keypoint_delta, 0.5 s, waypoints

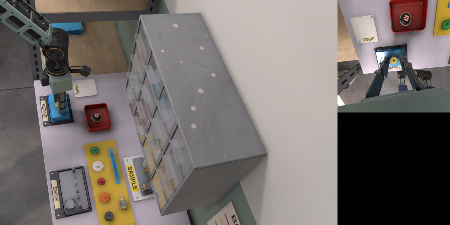R -142 1005 661, 0 100 0, 44 0 -90, 34. Base. Camera 1059, 19 81 55, 97 -22 0

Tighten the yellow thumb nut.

R498500498500500505502500496 B500500500
